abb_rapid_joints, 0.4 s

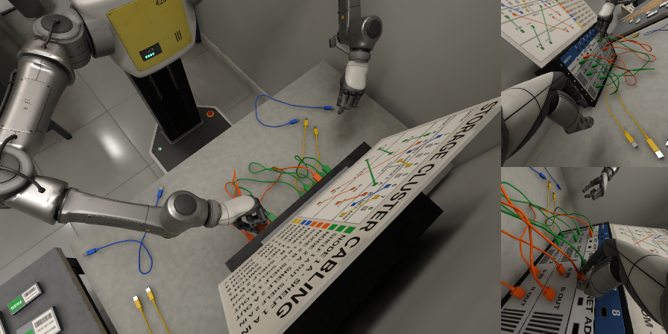R joints 84 60 -102 91 -9 7 53, 751 -129 221, 65 11 -75, 0 99 14, 2, tips 17 39 133, 19 66 136, 7 48 68, -11 47 60. L joints 96 85 -132 105 21 19 67, 622 348 193, 14 -21 -97, -66 71 -25, 11, tips 15 -31 134, 16 -70 135, 7 -47 80, -11 -43 71. Torso joints 694. Base. Camera 830 -220 941, -29 24 -93, 65 76 -1
T_ROB_R: MoveAbsJ [83.5,60.4,-102.2,91.2,-9.0,7.4,53.5], vmax, fine, tool0;
T_ROB_R: g_MoveTo 2.1;
T_ROB_R: Set_thumb [16.7,38.9,133.1];
T_ROB_R: Set_index [19.0,66.1,135.5];
T_ROB_R: Set_middle [7.0,48.4,67.5];
T_ROB_R: Set_ring [-10.9,46.5,60.2];
T_ROB_L: MoveAbsJ [96.3,85.4,-131.7,104.7,21.0,18.6,67.5], vmax, fine, tool0;
T_ROB_L: g_MoveTo 11.4;
T_ROB_L: Set_thumb [15.3,-31.0,134.2];
T_ROB_L: Set_index [16.4,-70.2,135.4];
T_ROB_L: Set_middle [6.7,-47.0,79.9];
T_ROB_L: Set_ring [-10.7,-43.3,71.4];
Set_torso [694.0];
Set_base [0.0,0.0,0.0];

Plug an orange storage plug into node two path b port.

T_ROB_R: MoveAbsJ [83.3,59.9,-102.0,90.1,-8.8,7.5,53.2], vmax, fine, tool0;
T_ROB_R: g_MoveTo 0.6;
T_ROB_R: Set_thumb [20.7,70.9,118.1];
T_ROB_R: Set_index [23.0,32.1,118.5];
T_ROB_R: Set_middle [7.0,48.4,67.6];
T_ROB_R: Set_ring [-10.9,47.3,60.2];
T_ROB_L: MoveAbsJ [96.3,85.2,-131.7,104.4,21.1,18.7,67.5], vmax, fine, tool0;
T_ROB_L: g_MoveTo 11.7;
T_ROB_L: Set_thumb [15.0,-31.2,134.2];
T_ROB_L: Set_index [16.5,-69.8,136.1];
T_ROB_L: Set_middle [6.8,-47.1,79.3];
T_ROB_L: Set_ring [-10.8,-43.0,70.8];
Set_base [0.2,0.1,0.0];
